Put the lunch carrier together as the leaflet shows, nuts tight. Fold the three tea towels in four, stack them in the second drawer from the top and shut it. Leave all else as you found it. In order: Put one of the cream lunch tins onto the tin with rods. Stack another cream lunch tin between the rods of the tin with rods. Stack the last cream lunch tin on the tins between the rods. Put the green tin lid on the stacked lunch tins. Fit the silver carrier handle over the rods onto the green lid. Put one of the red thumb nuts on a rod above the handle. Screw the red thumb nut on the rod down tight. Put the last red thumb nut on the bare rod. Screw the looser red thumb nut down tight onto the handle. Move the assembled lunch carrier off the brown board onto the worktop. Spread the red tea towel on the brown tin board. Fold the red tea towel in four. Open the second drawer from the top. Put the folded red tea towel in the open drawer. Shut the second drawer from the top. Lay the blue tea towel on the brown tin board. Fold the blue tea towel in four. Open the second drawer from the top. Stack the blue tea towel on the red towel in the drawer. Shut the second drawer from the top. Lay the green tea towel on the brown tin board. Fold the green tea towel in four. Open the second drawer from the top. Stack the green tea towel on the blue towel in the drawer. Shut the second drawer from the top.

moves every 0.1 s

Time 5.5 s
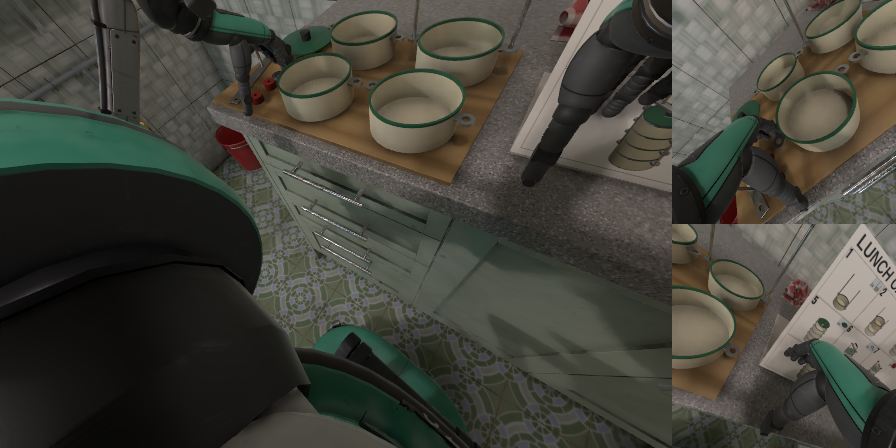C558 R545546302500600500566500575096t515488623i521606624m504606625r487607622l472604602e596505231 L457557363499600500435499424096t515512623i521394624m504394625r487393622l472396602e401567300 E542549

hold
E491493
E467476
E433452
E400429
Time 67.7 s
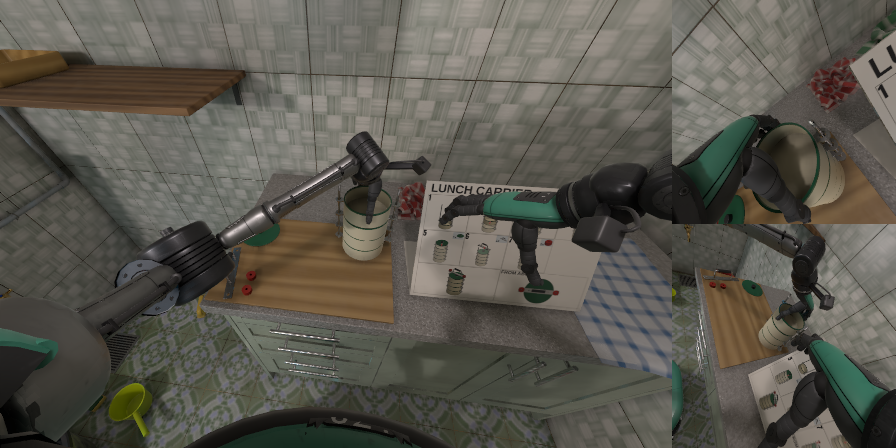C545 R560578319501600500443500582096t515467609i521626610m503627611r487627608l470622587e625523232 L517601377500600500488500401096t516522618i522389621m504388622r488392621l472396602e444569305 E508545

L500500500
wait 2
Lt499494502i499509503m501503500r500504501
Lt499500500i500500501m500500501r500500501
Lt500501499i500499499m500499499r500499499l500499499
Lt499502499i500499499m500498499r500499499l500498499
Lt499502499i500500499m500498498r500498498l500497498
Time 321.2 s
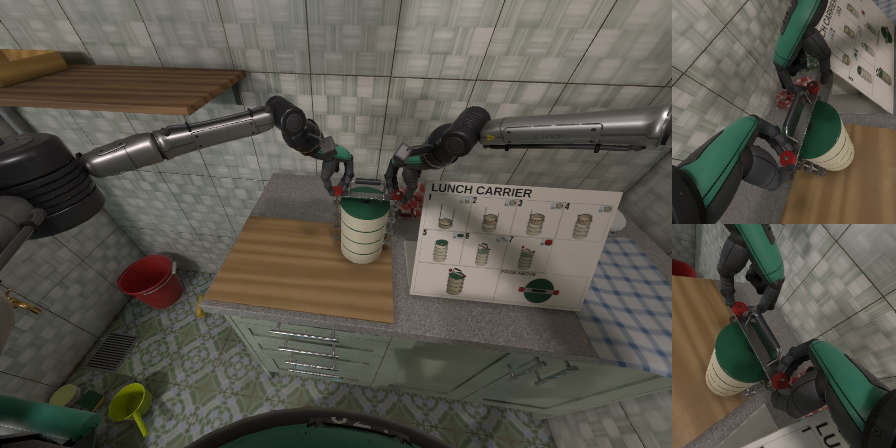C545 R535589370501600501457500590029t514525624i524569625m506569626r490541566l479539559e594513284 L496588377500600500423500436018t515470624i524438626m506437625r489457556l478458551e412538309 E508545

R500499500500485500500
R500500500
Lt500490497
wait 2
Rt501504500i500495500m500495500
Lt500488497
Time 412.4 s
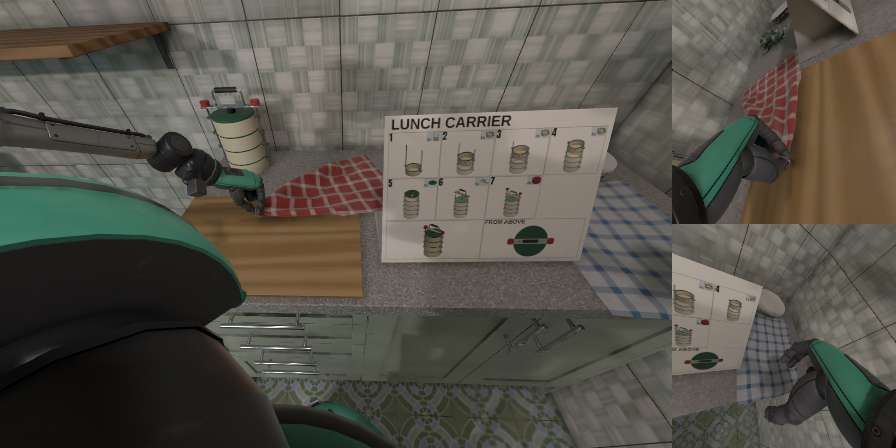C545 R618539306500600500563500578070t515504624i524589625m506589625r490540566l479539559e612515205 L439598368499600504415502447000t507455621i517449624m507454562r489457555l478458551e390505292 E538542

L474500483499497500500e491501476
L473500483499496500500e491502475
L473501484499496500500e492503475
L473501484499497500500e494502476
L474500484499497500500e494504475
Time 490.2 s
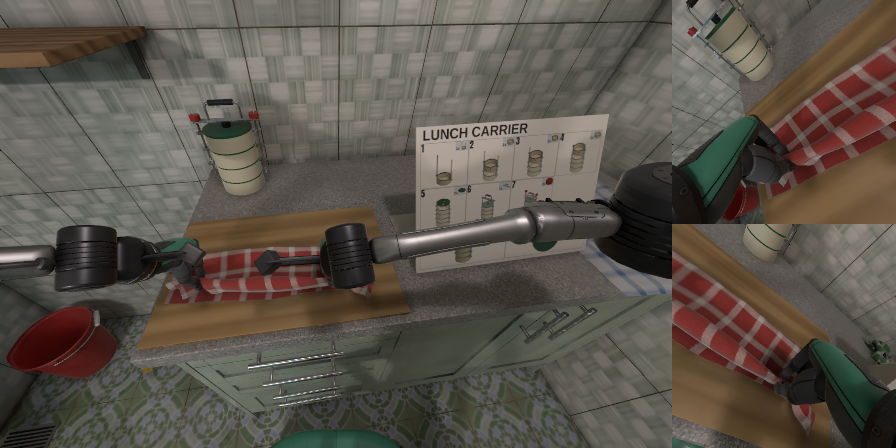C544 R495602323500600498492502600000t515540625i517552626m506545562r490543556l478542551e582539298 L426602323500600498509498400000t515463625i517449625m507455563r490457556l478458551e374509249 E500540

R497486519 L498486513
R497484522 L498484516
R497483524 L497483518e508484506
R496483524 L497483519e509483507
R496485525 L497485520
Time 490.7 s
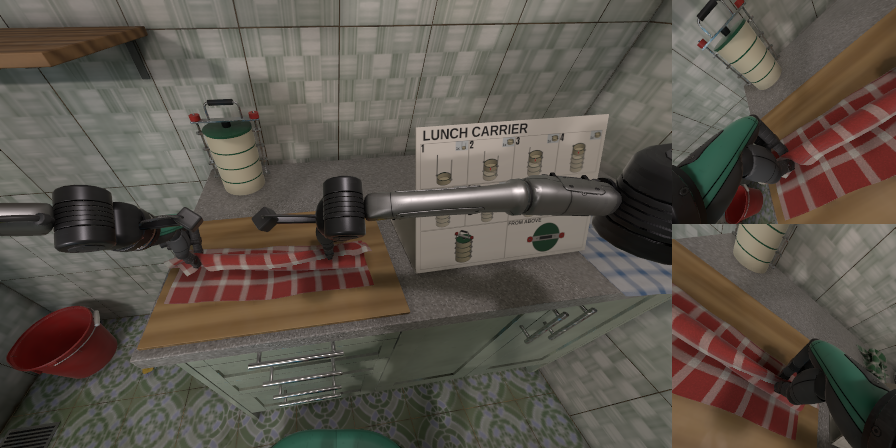C544 R494594334500600498492502600000t515540625i517552626m506545562r490543556l478542551e580535300 L425594331500600498509498400000t515463625i517449625m507455563r490457556l478458551e378502252 E500540

R497488526 L497489522
R497491528 L496493524
R496495529 L496497525
R496501529 L496502525
R496505528 L496506525
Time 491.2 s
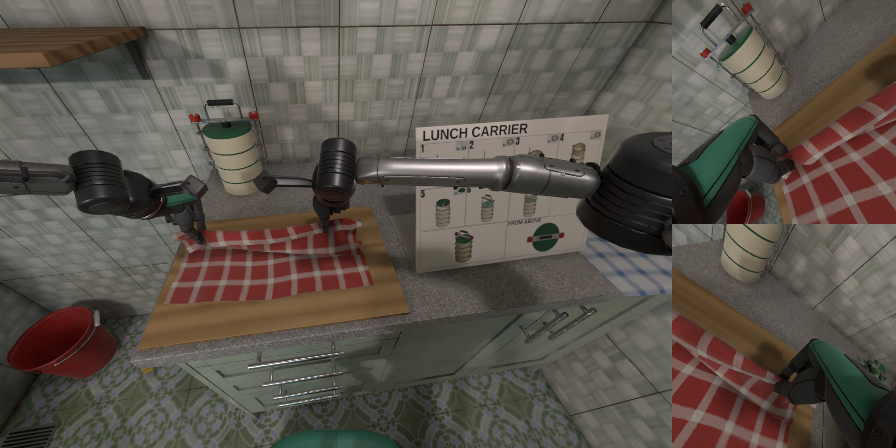C544 R491590350500600498492502600000t515540625i517552626m506545562r490543556l478542551e575533301 L423590345501600498508498400000t515463625i517449625m507455563r490457556l478458551e383499260 E500540

R496507528 L496507524
R496507527 L497507524
R496508527 L497508524
R496508527 L497508522
R497507524 L497506519
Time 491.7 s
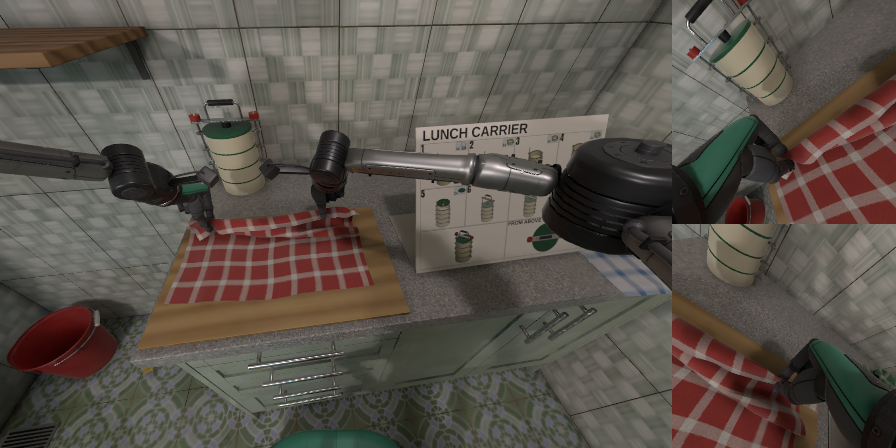C544 R489594365500600498491502600000t515540625i517552626m506545562r490543556l478542551e568536303 L422595357501600497508497400000t515463625i517449625m507455563r490457556l478458551e389500271 E500540

R498506519 L497504515
R498504513 L498503510501500501500
R499502508 L499501506
hold
L500500500
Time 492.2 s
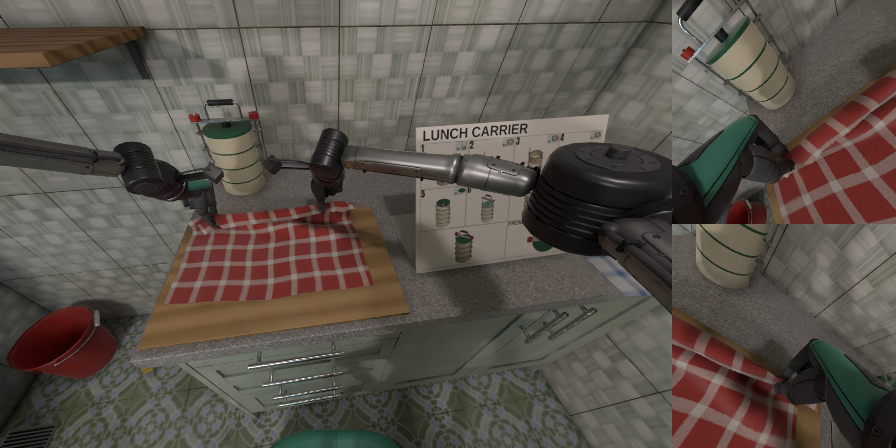C544 R489596372500600498492502600000t515540625i517552626m506545562r490543556l478542551e564537304 L421596363500600498508498400000t515463625i517449625m507455563r490457556l478458551e391501275 E500540

hold
hold
hold
hold
hold
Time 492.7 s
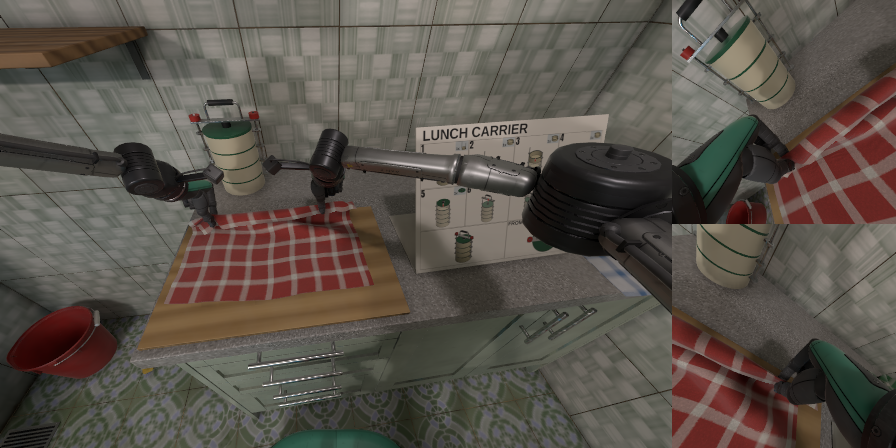C544 R489596372500600498492502600000t515540625i517552626m506545562r490543556l478542551e564537304 L421596363500600498508498400000t515463625i517449625m507455563r490457556l478458551e391501275 E500540

hold
Rt506540477
Rt504531484i506470483m500499502r500500501l501499501 Lt504467484i506529484m500500502r500501501l500501501
Rt502508495i502493496m500498507r500497503l501498503 Lt501490495i501505496m500501506r500502503l501503503
Rt500487499i498518501m500499507r500498506l501497506 Lt500510499i498482501m500503508r500504507l501502507
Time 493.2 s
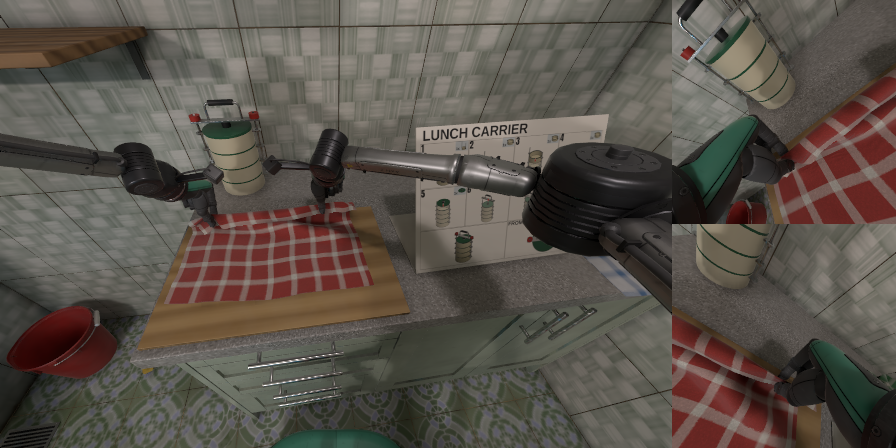C544 R489596372500600498492502600000t515539624i517552625m506543567r490541558l479540553e564537304 L421596363500600498508498400000t515463624i517448625m507456566r490458558l478460553e391501275 E500540

Rt500482500i498520500m500498508r500499508l500499505 Lt500515500i498479500m500501508r500501506l501501507
Rt500480500i498522499m500500506r500500507l500499503 Lt500518500i498477499m500500506r500501504
Rt500489500i499510499m500500502l500500502 Lt500510500i499490499r500500502l500500502
Rt500497500i500502500m500501502l500500502 Lt500503500i500498500r500500502l500500501
Li500502501r500500502l500500501
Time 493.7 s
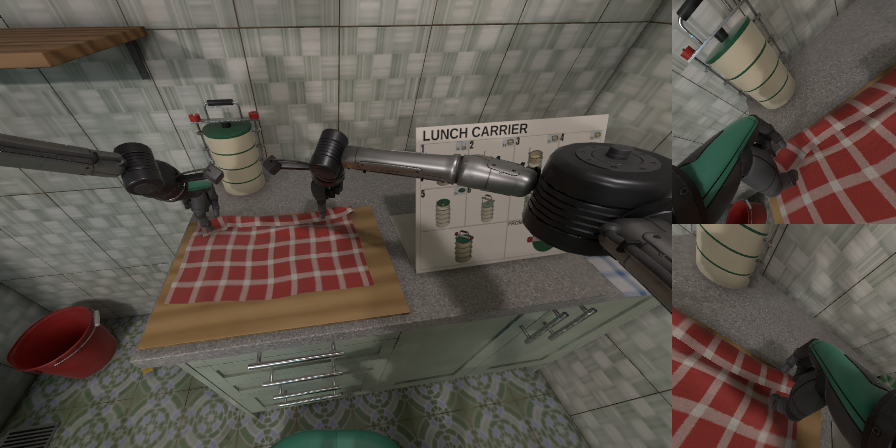C544 R489596372500600498492502600022t515521624i515573625m506543573r490540566l478539558e564537304 L421596363500600498508498400022t515479624i515427625m507457574r490460564l478461559e391501275 E500540

Rl500500502 Lr500500502
Rt500501500 Lt500499500
Ri500499500l501500501
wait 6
L500499500i500501500
R500496500 L500496500
R500492500t500501500i500499500 L500492500t500499500
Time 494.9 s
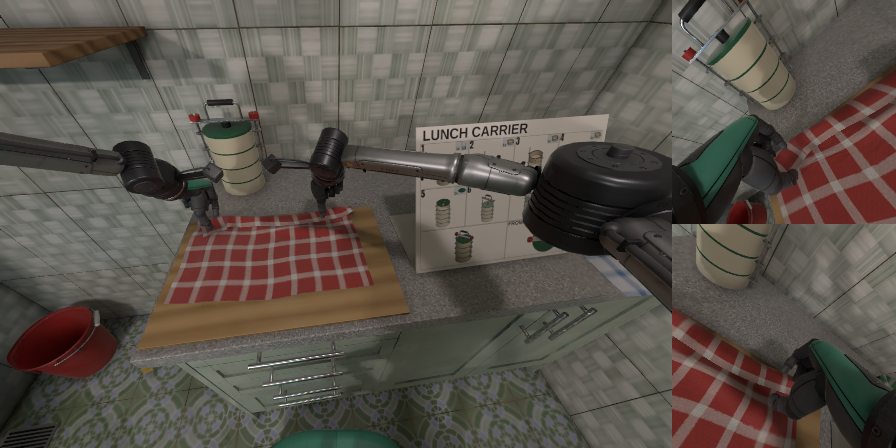C544 R489595372500600498492502600020t515522624i515572626m507543574r490540566l479539560e564537304 L421595363500600498508498400020t515478624i515429625m507457574r490460566l478461559e391501275 E500540

R500483499t500503499i500496499 L500485499t500496499i500504499
R501474498t500501500i500499500 L500478498t500499500i500502500
R506475489500498500500t500502500i500498500 L499476490500501500500t500497500i500503500
R512483476500496500500t500505499i500494499m500500499r500500498l500500499 L496480478500502500500t500501500i500499500e488491475
R517492468500495500500t500499500i499500500m499500500r500499500l500499500 L496490469500503500500
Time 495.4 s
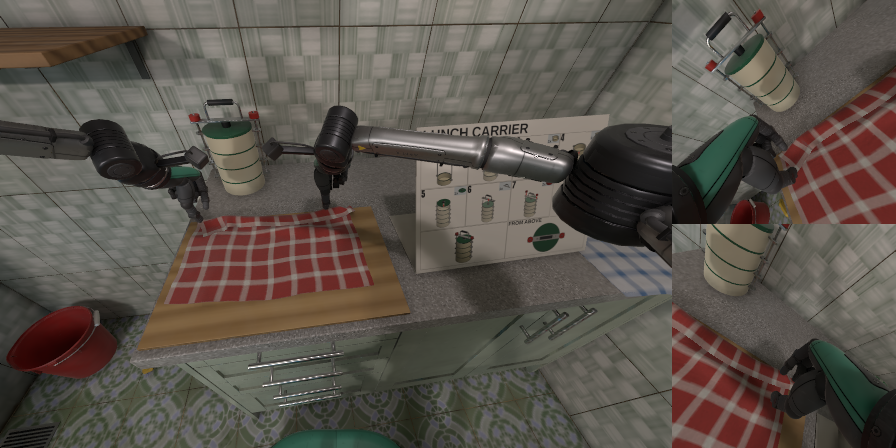C544 R491586367500600499489501599016t515525624i515568625m507543574r490540566l479539560e570532303 L420586358500600498507498400016t515475624i515431625m507457574r490460566l478461559e388497267 E500540

R519500464500495500500t500499500r500500501 L496499463500503500500t500501500i500499500
R519505463499495500500m500500501r500500501l500500501 L495504461499503500500
R519506464499494500500t500499501i500501500 L494505462499503499500
R520506464499494500500 L494506462500504500500e482512464
R520506463499494500500 L496506462500504500500e487508465
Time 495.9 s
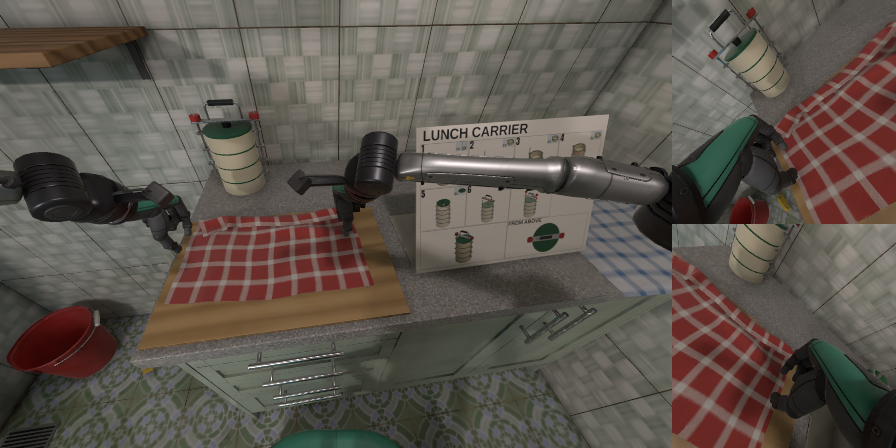C544 R502588346500600499478501598018t515523625i515569625m506543574r490540566l479539560e588532296 L417588336500600499500499400018t515476624i515430625m507457574r490460566l478461559e377502248 E500540

R519506463499494500500 L497506463500504500500e494500468
R519507464499493500500 L496507465499504500500
R516509470499495500500 L496510472
R512512478500497499500 L497514481499501500500
R507517487 L498518490
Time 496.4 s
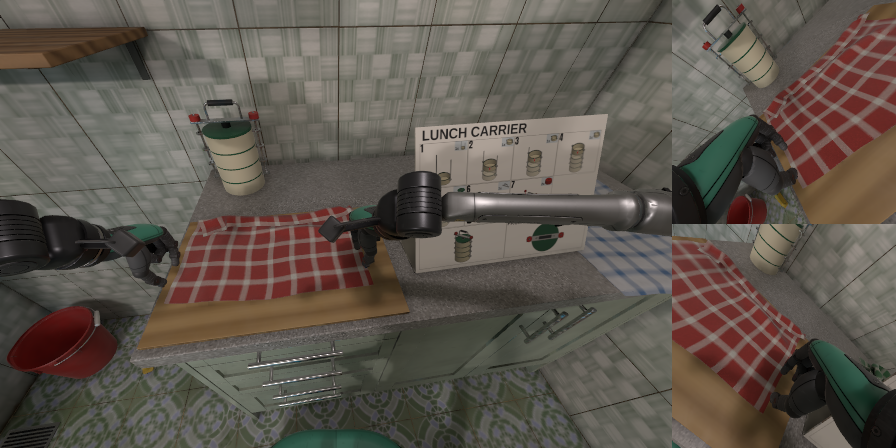C544 R510592330501600499469501595018t515523625i515569625m506543574r490540566l479539560e600534287 L415594321500600498496498400018t515476624i515430625m507457574r490460566l478461559e375501236 E500540

R503520494 L498520496
R501522497499500500500 L499520499
R501522499 L500519500
R501517500 L501514500
R500510500 L500509500
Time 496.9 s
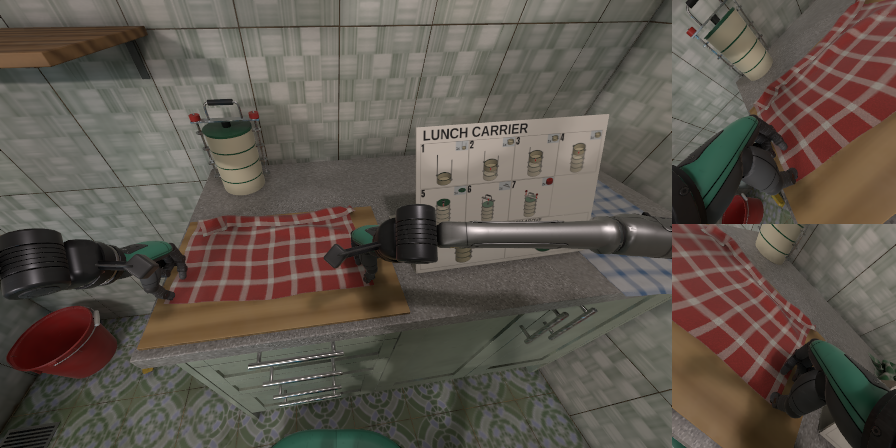C544 R511602329501600498469502595018t515523625i515569625m506543574r490540566l479539560e601539286 L415603321500600498496498400018t515476624i515430625m507457574r490460566l478461559e372510237 E500540

R500506500 L500506500
R500505500 L500504500
R500504500 L500503500
hold
Ri500501500 L500503499
R500502500
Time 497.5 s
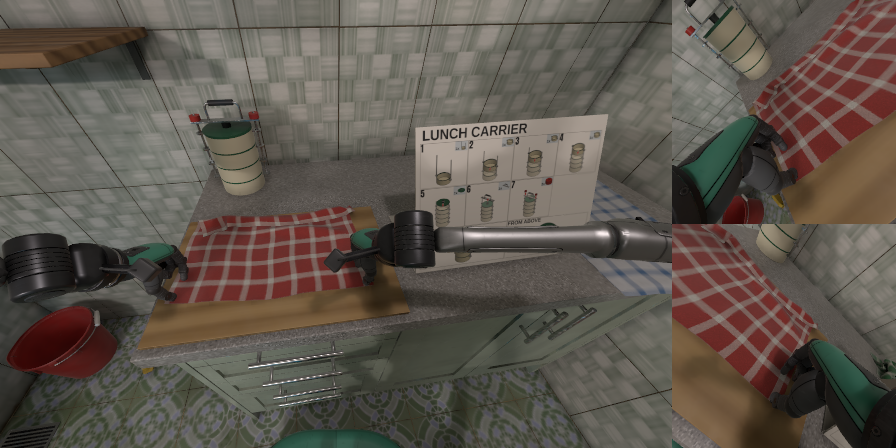C544 R511605329501600499469501595018t515523625i515569625m506543574r490540566l479539560e600540287 L414604321500600499496499400017t515476624i515431625m507457574r490460566l478461559e371512238 E500540

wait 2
Rt500502499 Lt500499500
Rt501508498i501495499m500500499r500500499l500500499 Lt501491499i501508499m500500499r500500499l501500499
Rt501514497i501489498m500500497r500500497l501500497 L500502499t501484496i502515496m500500497r500500497l501500497
Rt501518495i502483495 Lt502481495i503519495
Ri502485496m500500497r500500497 Lt499506501i499497501m499500502r500500501l500500501
Rt500506499i501493498m500500497r500500497l501500497 Lt499512503m499500502l500500502
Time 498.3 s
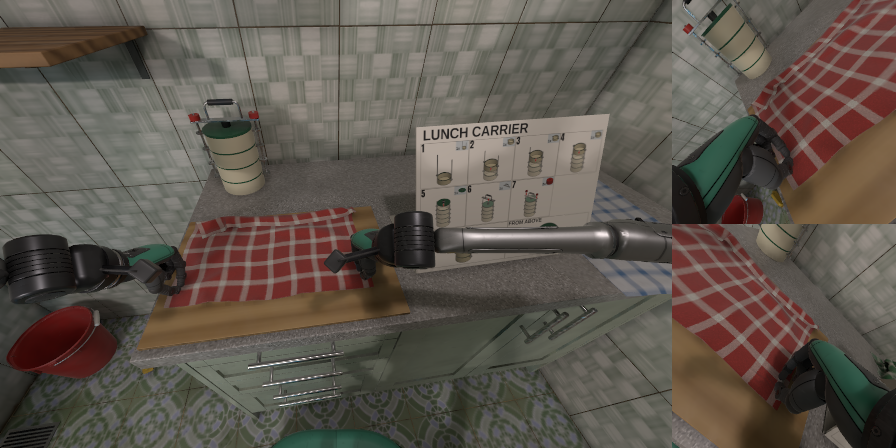C544 R511605329501600498469502595000t516541620i517555621m507543571r490540563l479539557e601540286 L414605321500600498496498400000t516461621i517445622m506457572r490460563l479461557e371512237 E500540

R500499499t499485504i498513504m500500503r500500502l500500502 Lm500500502
Rm500500502r500500502l500500502 Lt499509502i498488503m500500501l500500501
Lt499506501i498488502
Rt500493502i499507502m500500502r500500502l500500502 Li498487502
R500500501t500495501i499507501l500500501 L500500501i499487502
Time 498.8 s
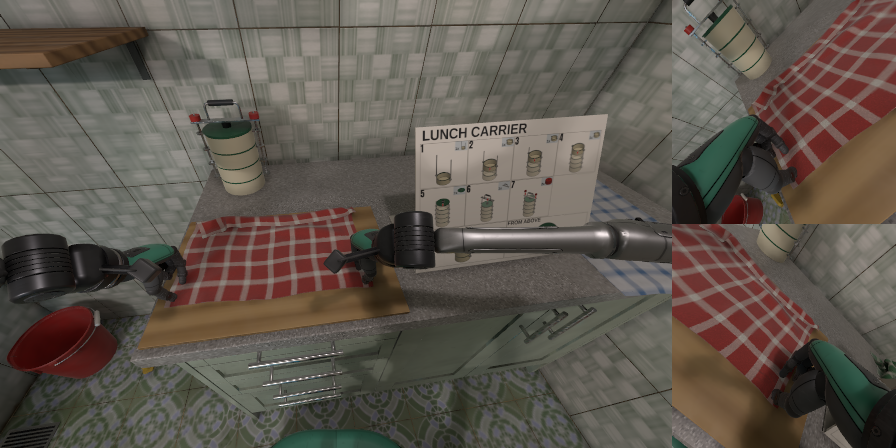C544 R511605329501600498469502595010t515528624i516563624m507543573r490540565l479539559e600540287 L415604321500600498496498400013t515475624i516437624m506457574r490460566l479461559e371512238 E500540

Rt500495501i499508502 Li498486502
Ri499508501 Lt501500500
Ri499507501 Lt501498500i499490501
Ri499507501 Li499491501
Ri499507501 Lt500498500
Rt499500500 Li499493501
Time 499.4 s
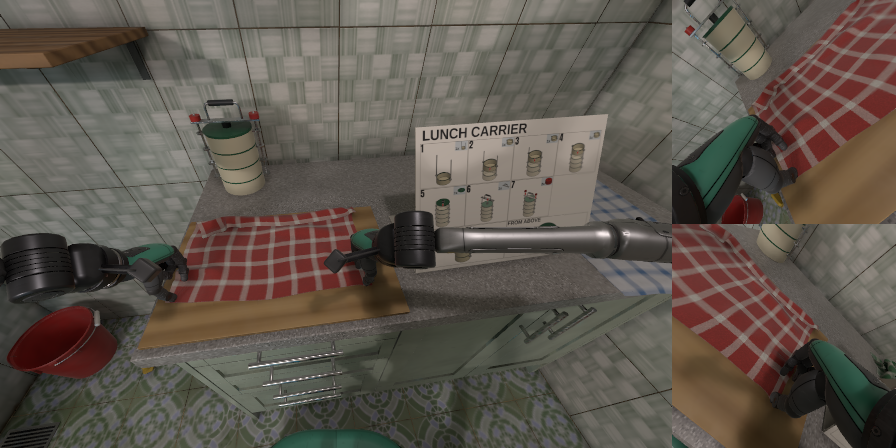C544 R511605329501600498469502595016t515524625i515567625m507543575r490540566l479539559e601540287 L415604321500600498496498400017t515475625i515430626m506457575r490460566l479461559e371511238 E500540

Li499494501
Rt500501500
Rt500503500i499502501 Lt500498500i499498500
R500500501t501506500i500496500 L499501501t500495500i500506500
R500499501t500506500i500495500 L499499501t500495500i500507500
R500496501t500506500i500493500 L499496501t500495500
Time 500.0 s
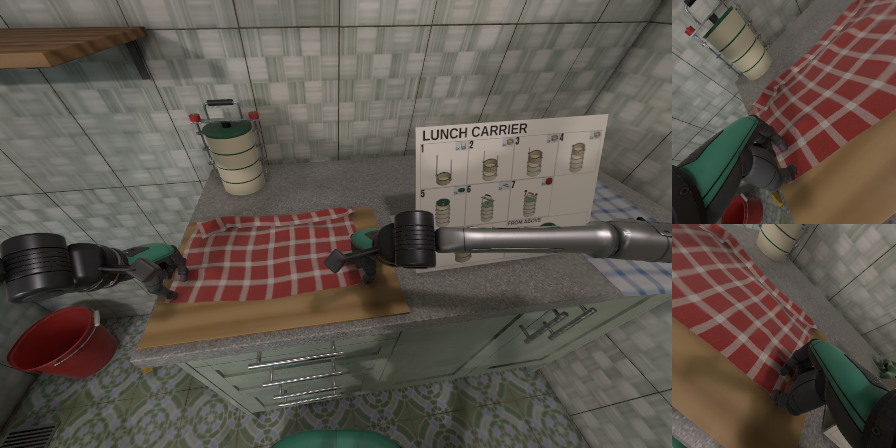C544 R511604329501600498469502595011t515528625i515567626m507543575r490540566l479539559e601540286 L415604321500600498496498400011t515471625i515433626m506457574r490460566l479461559e372511237 E500540

R500491500t500505500i501494500 L499492500t500495500i501508499
R500488500t500505500i501494500 L500488499t500495500i501507500
R500487500t500505500i501493500 L500487499t500495500i501507500
R500487500t500505500i501494500 L500487500t500495500i501506500
R500489500t500505500i501494500 L500489501t500495500i501507500
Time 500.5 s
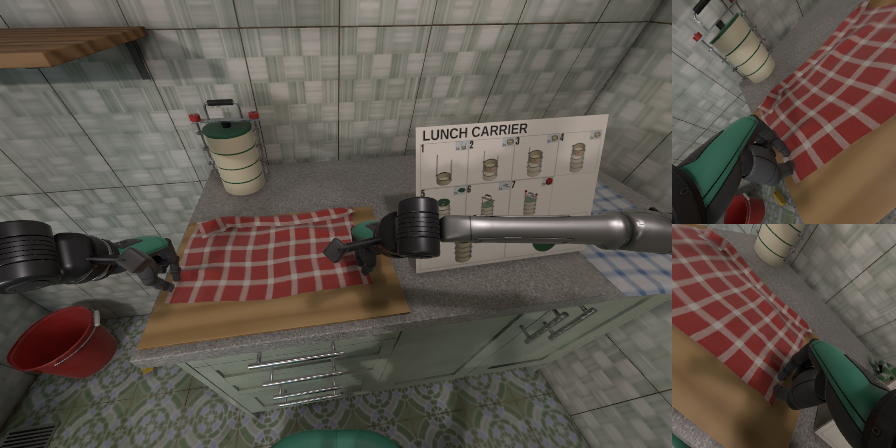C544 R511599329501600498469502595000t515536625i516557626m507543575r490540566l479539559e601537286 L414598321500600498496498400000t515464625i516443626m506457574r490460566l479461559e374505236 E500540

R500492500t500506499i501494499 L500492500t500495500i501506500
R500495500t500506499 L500495500t499495500
R500497500t501511496i502488496m500500499r500501499 Lt500496499i501505499
Rt503524489i505475488m500500497r500500497l500500498 L500499500t501488496i502511496m500500497r500500498l500500497
Rt503522490i504477489l501500497 Lt500494498i500505498r500500497
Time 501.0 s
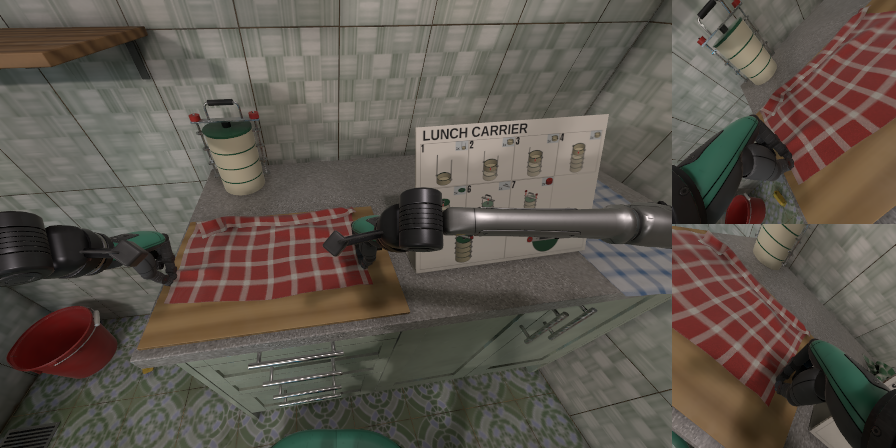C544 R511596329501600498469502595000t515542624i517551625m507543574r490540565l479539559e601536286 L415596321500600498496498400000t515460625i517449626m506457574r490460565l479461559e375503236 E500540

Rt501512495i502487494m500500497r500500497 Lt500495498i500505498m500500497
Rt501505498i501494498m500500497 Lm500500497r500500498l501500498
Rt501500499i501499499m500500499 Lt500499499i500502499m500500499l501500499
R499501500t501490500i499510501m500500502r500500502l500500501 L500501500t500508500i499491501m500500501r500500501l500500501
R499503500t500483500i498519501m500500504l500500502 L500503500t500516500i498481501m500500504r500500502
